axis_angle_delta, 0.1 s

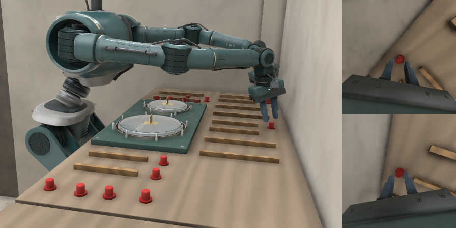R 658 -21 42, 23 13 -96, -84 -48 -27, 28. L 668 346 42, 30 17 -94, -82 -46 -35, 29. Base. Camera 548 -1245 372, -18 95 -27, 98 20 3

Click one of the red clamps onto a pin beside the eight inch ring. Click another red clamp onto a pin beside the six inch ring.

right position: 0.5 0.3 -1.7; rotation: -0.02 -0.99 0.11 0.1
left position: 0.6 0.3 -1.7; rotation: 0.37 -0.80 -0.46 0.1
base: 0.0 0.0 0.0
